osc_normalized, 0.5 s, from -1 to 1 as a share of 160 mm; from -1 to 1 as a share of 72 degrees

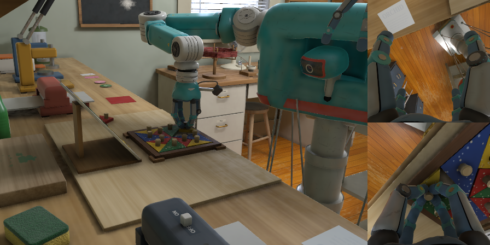R 297 -329 40, -2 0 -100, 91 -42 -2, 8, tips 0 -10 122, 10 0 122, 0 11 122, -11 0 122. L 413 126 316, 0 0 -100, 0 -100 0, 126, tips 0 73 123, 73 0 123, 0 -73 123, -73 0 123. Base. Camera 1102 227 368, -78 -54 -31, -58 81 3

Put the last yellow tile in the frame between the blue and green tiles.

[0.002, 0.004, -0.045, 0.000, 0.000, 0.000, 1.00, 0.000, 0.000, 0.000, 0.000, 0.000, 0.000, 0.000, 0.006, 0.003, 0.000, 0.000, 0.000, 0.000, 0.000, 0.000, 0.000, 0.000, 0.000, -1.00, 0.000, 0.000, 0.000, 0.000, 0.000, 0.000, 0.000, 0.000, 0.000, 0.000, 0.000, 0.000, 0.000, 0.000, 0.000]
